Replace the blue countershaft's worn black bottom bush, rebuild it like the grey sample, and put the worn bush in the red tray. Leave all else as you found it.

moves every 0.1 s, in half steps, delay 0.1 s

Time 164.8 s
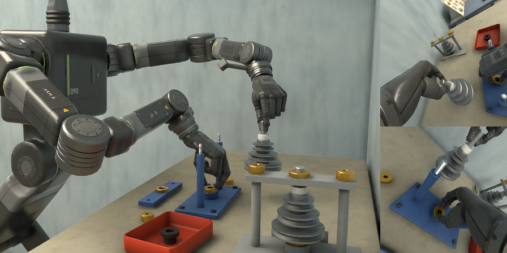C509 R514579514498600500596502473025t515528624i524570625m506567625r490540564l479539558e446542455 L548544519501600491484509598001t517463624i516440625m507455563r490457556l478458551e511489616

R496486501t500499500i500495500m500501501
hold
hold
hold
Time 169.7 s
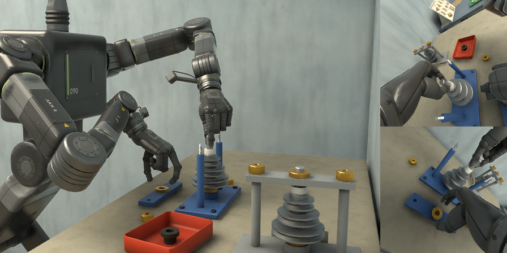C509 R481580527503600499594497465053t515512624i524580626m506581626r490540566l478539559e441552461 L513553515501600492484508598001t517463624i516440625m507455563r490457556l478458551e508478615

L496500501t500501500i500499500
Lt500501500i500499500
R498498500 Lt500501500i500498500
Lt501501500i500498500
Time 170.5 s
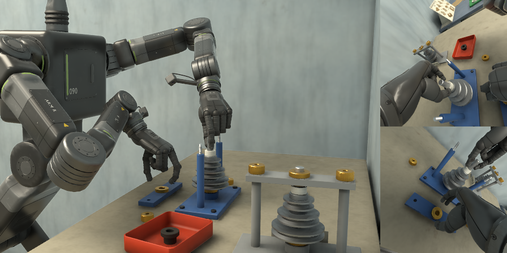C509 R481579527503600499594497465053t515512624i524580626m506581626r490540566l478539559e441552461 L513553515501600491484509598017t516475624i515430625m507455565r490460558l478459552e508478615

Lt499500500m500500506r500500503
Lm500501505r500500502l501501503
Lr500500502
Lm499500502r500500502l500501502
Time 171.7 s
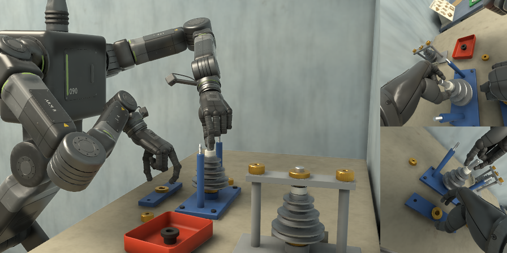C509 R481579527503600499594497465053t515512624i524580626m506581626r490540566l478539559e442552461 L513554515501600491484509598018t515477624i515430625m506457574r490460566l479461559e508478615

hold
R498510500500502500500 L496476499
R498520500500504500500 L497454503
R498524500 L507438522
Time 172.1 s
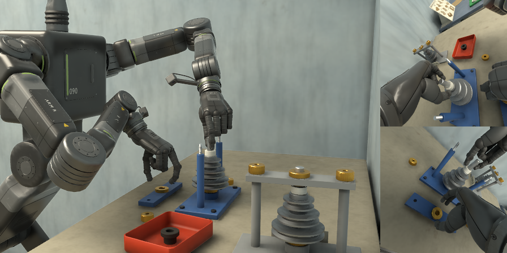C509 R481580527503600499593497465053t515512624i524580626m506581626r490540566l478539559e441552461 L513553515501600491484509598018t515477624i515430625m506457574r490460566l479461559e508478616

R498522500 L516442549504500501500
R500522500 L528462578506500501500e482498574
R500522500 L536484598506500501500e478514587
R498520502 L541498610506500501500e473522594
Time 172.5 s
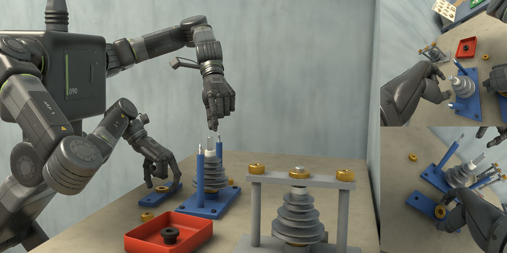C509 R481585527503600499593497463053t515512624i524580626m506581626r490540566l478539559e439554461 L517542523501600493484507598018t515477624i515430625m506457574r490460566l479461559e505475626

R498518502t500504500i500497500m500497500 L541500612506500501500e470530588
R498512500t500509500i500491500m500491500 L539500609508500500500e468530579
Rt500512500i500488500m500487500 L537498602e466524570
Rt500505499i500497499m500497499 L531500583506500501500
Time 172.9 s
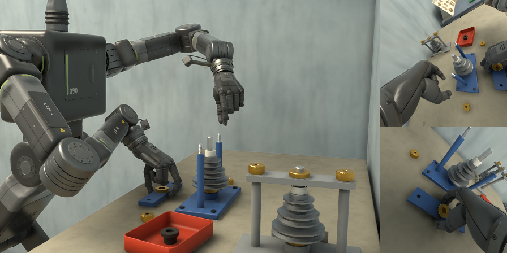C509 R481589527503600499593497463042t515518624i524575626m506575626r490540566l478539559e438555461 L526542548501600498484502599018t515477624i515430625m506457574r490460566l479461559e498482647

R496496499t502519496i499491498m500492497r500501498l501500499 L522498558
Rt504537487i498482495m499483493r500500497l501500497 L510498529
Rt505546480i497475493m499477490r500500497
Rr500500497l500500497
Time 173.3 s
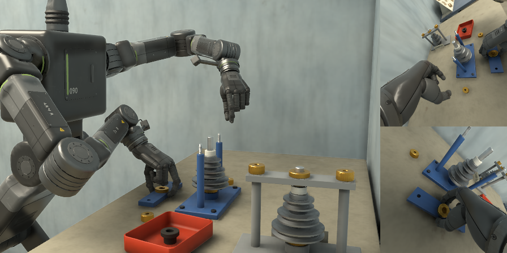C509 R481589527503600499593497463038t515521624i524574625m506574626r490540564l479539558e438555461 L530543559500600499484501599018t515477624i515430625m506457574r490460566l479461559e495484652

Rt505546479i497473491m499474489r500500497
Rr500500497l500500498
Rr500500497l501501498 L498498500
hold
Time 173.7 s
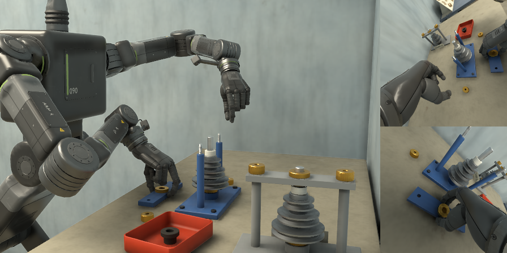C509 R481589527503600499593497463037t515521624i524574625m506574625r490540561l479540555e438555461 L530542559500600499484501599018t515477624i515430625m506457574r490460566l479461559e495484652

Rr500501497l500501498
hold
R500494498
Rr499501499l500501499
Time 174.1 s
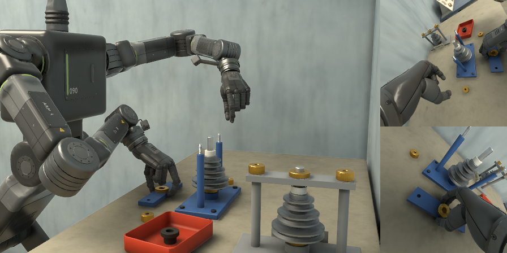C509 R481589527503600499593497463037t515521624i524573625m506574625r490541557l479541552e438555461 L530542559500600499484501599018t515477624i515430625m506457574r490460566l479461559e495484652

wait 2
Rm499475490r500502499l500500499
Lt500504501i500495501m499500504
Lt499514502i502483502m499497520
Lt500526501i505473501m498476542
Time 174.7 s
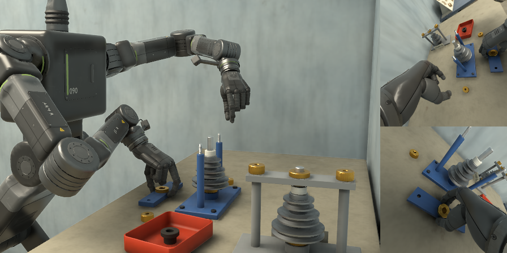C509 R481589527503600499593497463037t515521624i524573625m505573625r490543556l478542551e438555461 L530543559500600499484501599022t515479625i516426626m506457577r490460566l479461559e495484652

Lt500529498i505473498m498445544
Lt500522497i506482497m501447527
Lm502462507
Lm502484500
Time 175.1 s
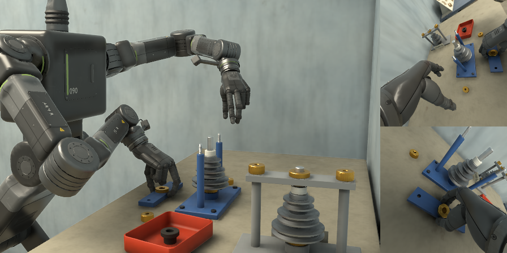C509 R481589527503600499593497463037t515521624i524573625m505573625r490543556l478542551e438555461 L530543559500600499484501599094t515510624i522397625m505405626r490460566l479461559e495484652

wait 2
Lm500499500
Lt500496501i500501500m500501500
R498488500 Lt500488502i500506501m500506500
R498480500 Lt500483502i500511500m500511500
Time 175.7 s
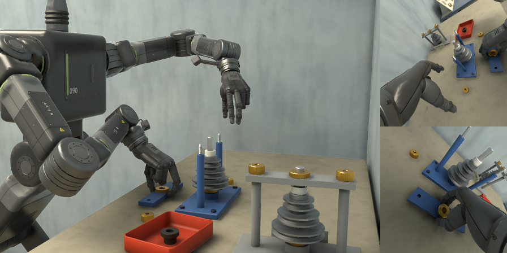C509 R481589527503600499593497463037t515521624i524573625m505573625r490543556l478542551e438555461 L530543559500600499484501599096t515512623i523397625m506394625r490460566l479461559e495484652

R498460500t505546479i497474492m500476490e518486502 Lt500486501m500512500
R498438500e527480506 Lt500489500i501504498m500512500
R498418502t505545480i497475492e540466505 Lt500490500i501506499m500512500
R498412502e567420492 Lt500488500i500511500m500512500
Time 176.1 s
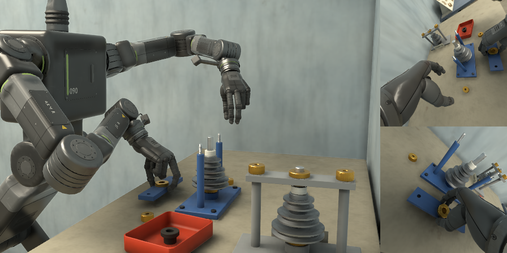C509 R481583527503600499593497463037t515521624i524573625m505573625r490543556l478542551e440553461 L530543559500600499484501599071t515494625i523409626m506408625r490460566l479461559e495484652

R498414500e582380483 Lt500489500i500512500m500512500
R498408498i497475493m500477491e581356485 Lt500497500i500512500m500507500
R497394497e567350492 Lt500498500i500505500m500505500
R501380496e551348493 Lt500501500i500501500m500501500
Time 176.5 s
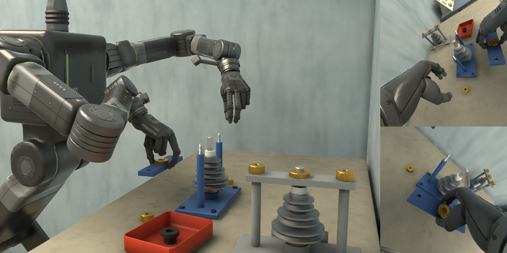C509 R481567527503600499593497463037t515521624i524573625m505573625r490543556l478542551e454533459 L530543559500600499484501599045t515482625i524422625m506423626r490460566l479461559e495484652

R510378494t504544481e531346490 Lt501486497i499505499m500507498r500500499l500500499
R536396484t504543482i497476493m500478491e506352481 Lt500498500i500502500m500502500r500500501l500500501
R568424472500500500500t504542483i497477493m500478492e485368468 Lt501489498i500506499m500506499r500500499l500499500
R593456461t504541483m499479492e473396465 Lt500505501i501499501m500498501r500500501l500500501
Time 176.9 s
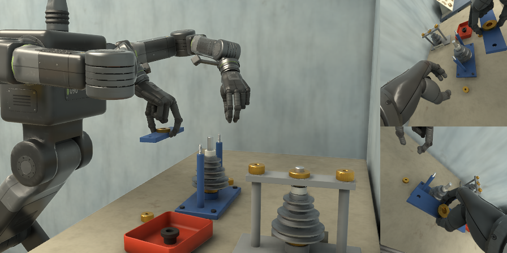C509 R484545526503600499593497464037t514521624i524573626m506573625r490543556l478542551e461503457 L530542559500600499484501599033t515475624i523427625m506428625r490460565l479461559e495484652

R604476456t505540484i497478493e476442472 Li500499500
R602488457500498498500i497478494e484484480
R588494462e493502492 Li500499500
R566500472t505541484e497506495
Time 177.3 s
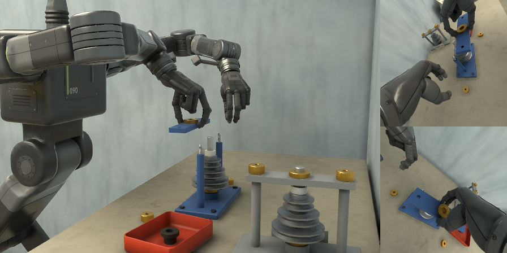C509 R504540518503600499593497464038t514521624i524573626m506574626r490543556l478542551e457490451 L530543559500600500484500599038t515479624i524427625m506426625r490460566l479461560e495484652

R539504482i498477493e500508500
R514508493e500510498
R503502497e502504502
hold
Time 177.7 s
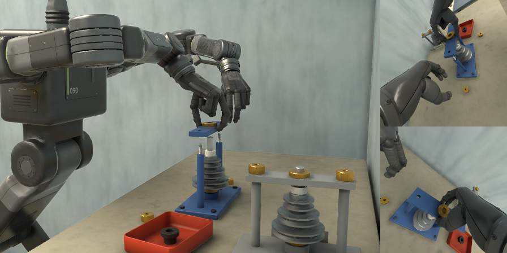C509 R513542514503600499593497465038t514521624i524573626m506574626r490543556l478542551e456492451 L530543559500600499484501599039t515480625i524426625m506426625r490460566l479461560e495484652

hold
hold
Rt505540484i497478493
hold
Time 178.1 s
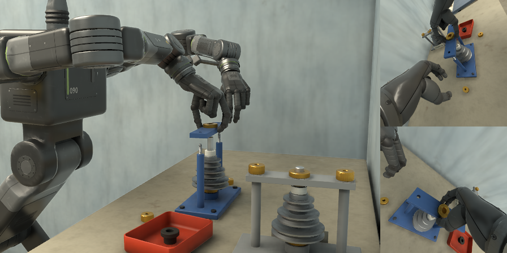C509 R514543514503600499593496464038t514521624i524573626m506574626r490543556l478542551e456492451 L530543559500600499484501599039t515480625i524426625m506426625r490460566l479461560e495484652

hold
Rt505541483i498477493
Rt505542482m500478491
hold
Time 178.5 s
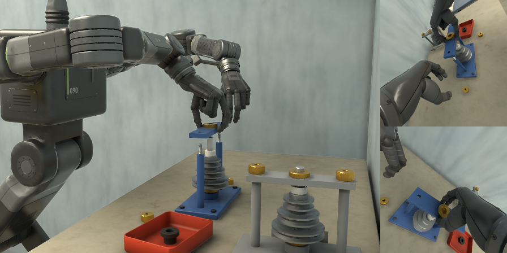C509 R514543514503600499593496464037t514521624i523573625m506573626r490543556l478542551e456492451 L530543559500600499484501599039t515480625i524426625m506426625r490460566l479461560e495484652

hold
hold
R496498499
R496502499498502500500
R496506499t505541483m498479492
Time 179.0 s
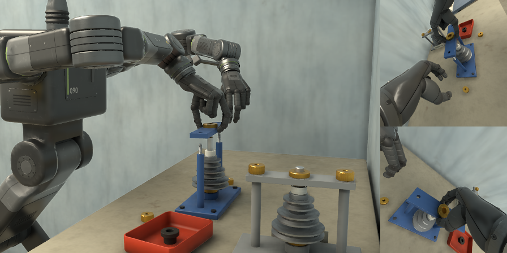C509 R514543514504600499593496464037t514521624i524573625m507573625r490543556l478542551e456492451 L530543559500600499484501599039t515480625i524426625m506426625r490460566l479461560e495484652

R498506500
R498506500
R498506500
R496506499
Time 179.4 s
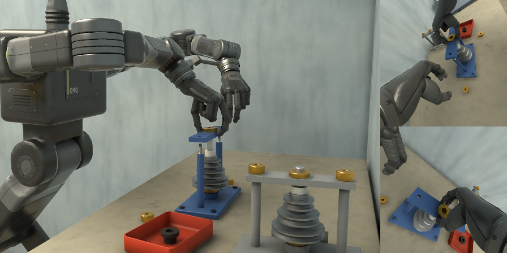C509 R514546514503600498593496464038t514521624i523573625m506573626r490543556l478542551e457494451 L530543559500600499484501599039t515480625i524426625m506426625r490460566l479461560e495484652

R496504499
R498500500
R498496500
hold
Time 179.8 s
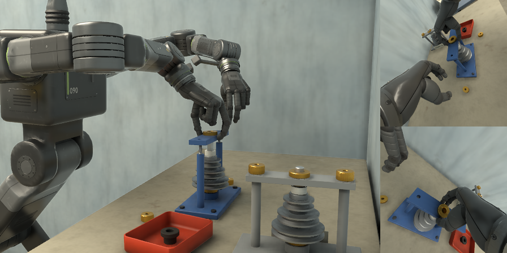C509 R514548514503600498593496464038t514521624i523573625m505573626r490543556l478542551e457495451 L530543559500600499484501599039t515480625i524426625m506426625r490460566l479461560e495484652

hold
R496500499
R496506499
R496510499
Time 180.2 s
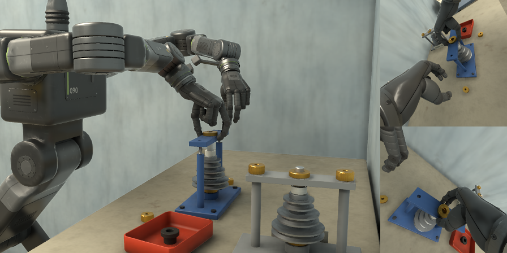C509 R514549514503600498593496464038t514521624i523573625m505573626r490543556l478542551e457496451 L530543559500600499484501599039t515480625i524426625m506426625r490460566l479461560e495484652

R498510500
R498510500
R496514499t503533489i498483496m500483494
R496508499t501512498i500494499m500494499
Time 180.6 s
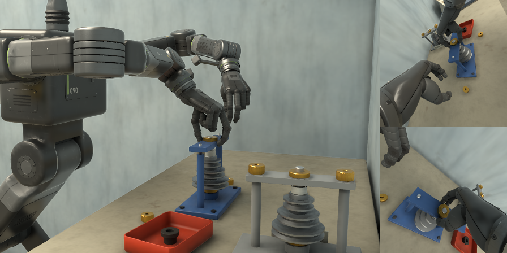C509 R514552514503600498593496464038t514521624i523573625m505573626r490543556l478542551e457497452 L530543559500600499484501599039t515480625i524426625m506426625r490460566l479461560e495484652

Rt500499500i500501500m500501500
Rt500499500i500501500m500501500
Rt500499500i500502500m500502500
Rt500498500i500502500m500502500
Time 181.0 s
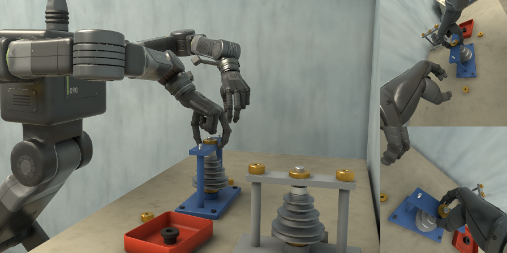C509 R514553514504600498593496464042t514518624i523575626m506575626r490543556l478542551e457498451 L530542559500600499484501599039t515480625i524426625m506426625r490460566l479461560e495484652

Rt500494499i500505499m500505499r500499501l500499501
Rt501492499i500507499m500506499r500499502
Rt501496500i500504500m500504500r500498506l501498505
Ri500500501m501500500r500499504l501499504
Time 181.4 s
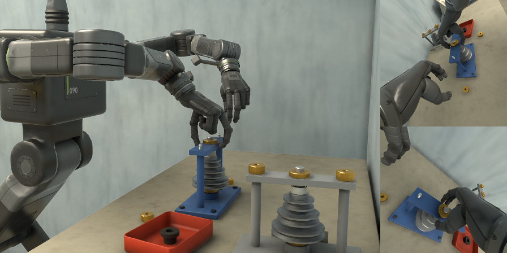C509 R514553514504600498593496464054t514512624i523581625m506581625r490542557l478541552e457498452 L530543559500600499484501599039t515480625i524426625m506426625r490460566l479461560e495484652

Rt500501501r500499507
Rt500501500i500499500r500499505l501499503
Rt500501500r500499503
Rr500500502l501499502
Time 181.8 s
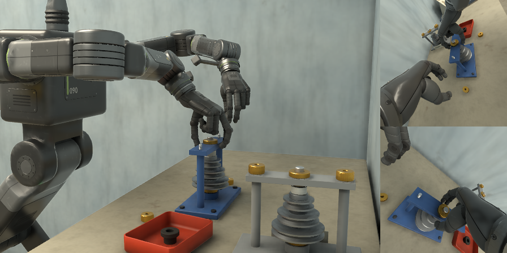C509 R514553514503600498593496464053t515512624i523580626m507580625r490540565l479539557e457498452 L530543559500600499484501599039t515480625i524426625m506426625r490460566l479461560e495484652

Rr500500501l500500502
hold
R498488500 L497508497502498500500
R498468500e498478498 L497524497502494500500
R490448492500496500500t500505500i500495500m500495500e490464490 L495548495500490500500
R474440480500486500500 L495574495500484500500
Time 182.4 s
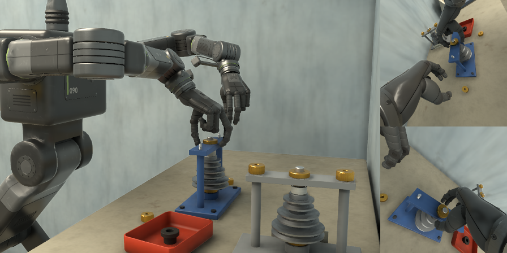C509 R514551514503600498593496464053t515513624i523581625m507580625r490540566l479539559e457497452 L530545559500600500482500598039t515480625i524426625m506426625r490460566l479461560e495484652

R456450468502476502500t500505500i500495500m500495500 L493592492500478498500
R444474457502466502500t500501500i500499500m500499500 L494600490500476498500
R438490449500460502500t501512498i500494499m500494498r500500499l500501499 L494600490500476500500
R436498449500460502500t500501500i500498500m500499500r499500500l500500501 L494600490500478500500e519546480
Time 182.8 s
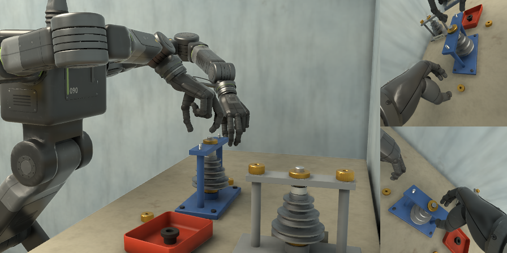C509 R506542509503600499597497478042t515518624i523575626m507575625r490540566l479539559e448492442 L530562558500600500469500595039t515480625i524426625m506426625r490460566l479461560e498488649

R436498449502460502500t500508499i500495499m500495499r500500499l501500500 L495586495498480498500
R437498451502460502500t499496501i500502500m500502501r500500501l500500501 L497564495498484498500
R437498451500460502500e394504444 L497536497498490498500
R437498451500460502500e392500453
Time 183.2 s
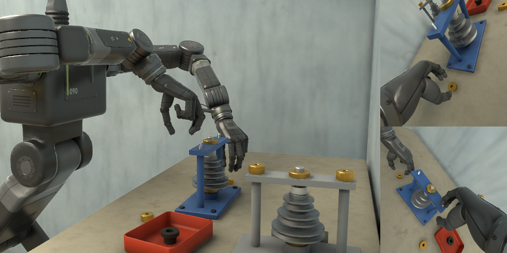C509 R492542498502600499600498509035t515523624i523572625m507572625r490540566l479539559e424494425 L529581556500600500455500590039t515480625i524426625m506426625r490460566l479461560e501498646

R435500451500458502500 L498502500500498500500
R437502451502458502500r500500499 L500498500
R446510457502460502500
R458520466500460502500
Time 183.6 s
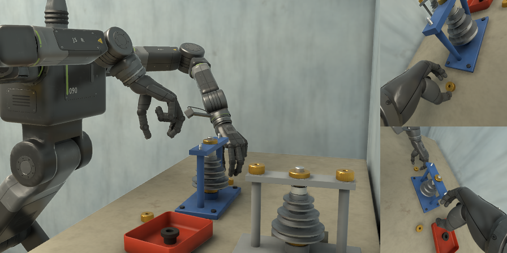C509 R481542489501600500594499534039t514520625i523574625m507574625r490540567l478539560e408495420 L529582556500600500454500589039t515480625i524426625m506426625r490460566l479461560e501498645

R470536477500458502500
R484552488500458500500
R495560497500458500500
R498564500498458500500
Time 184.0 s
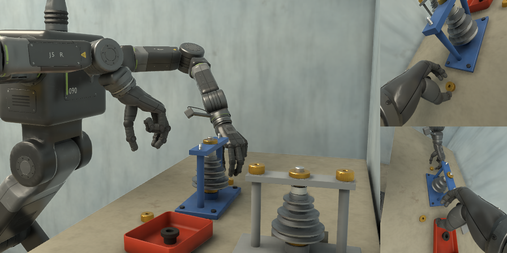C509 R475549484500600500581500558039t514520625i523574625m507574625r490540566l478539560e397499418 L529582556500600500454500589039t515480625i524426625m506426625r490460566l479461560e501498646

R500564500498460500500
R500564500500460500500
R500564502500460500500
R498564502500458500500e530520505
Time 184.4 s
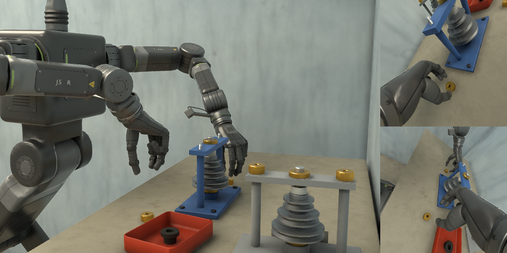C509 R475564484500600500559500581039t514520625i523574625m507574625r490540566l478539560e401505419 L529582556500600500454500589039t515480625i524426625m506426625r490460566l479461560e501498646

R498564502500458500500
R500562500500460498500
R500556500498464498500
R498544500498472500500
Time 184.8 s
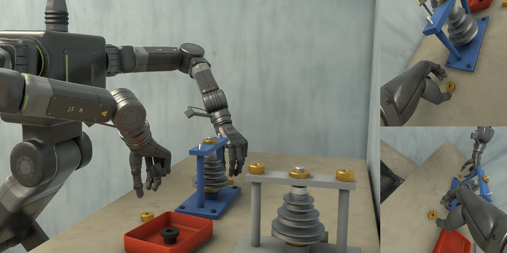C509 R475577484500600500534500594039t514520625i523574625m507574625r490540566l478539560e407510420 L529582556500600500454500589039t515480625i524426625m506426625r490460566l479461560e501498646

R498526500500482500500
hold
R498500502
hold
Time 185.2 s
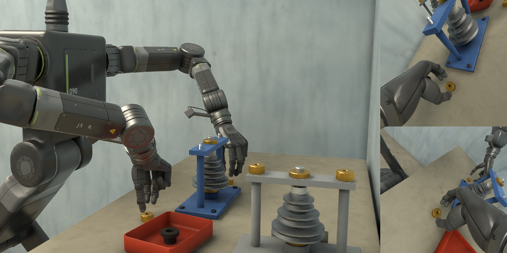C509 R475582484500600500524500597039t514520625i523574625m507574625r490540566l478539560e409512421 L529582556500600500454500589039t515480625i524426625m506426625r490460566l479461560e501498646

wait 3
R500498500
hold
R500498502
hold
hold
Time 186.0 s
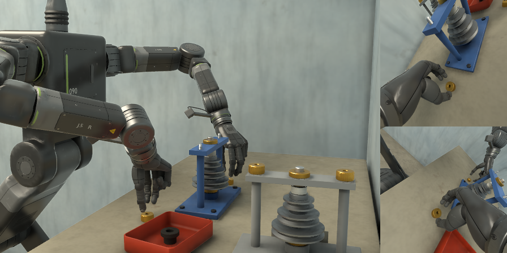C509 R475582484500600500524500597039t514520625i523574625m507574625r490540566l478539560e409512421 L529582556500600500454500589039t515480625i524426625m506426625r490460566l479461560e501499646

hold
R500508500 L500506502
R500518500 L500516500
R498524500 L500522500
R498524500 L498522500
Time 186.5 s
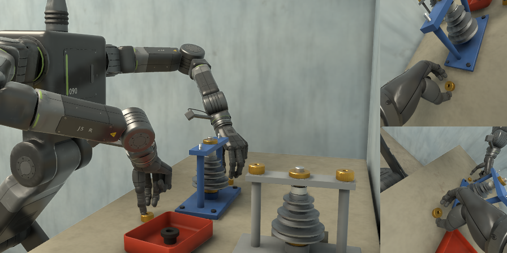C509 R475585484500600500524500597039t514520625i523574625m507574625r490540566l478539560e410513421 L529585556500600500454500589039t515480625i524426625m506426625r490460566l479461560e502500645

R498522500 L498520502
R498520502 L498520502
R498512502
hold
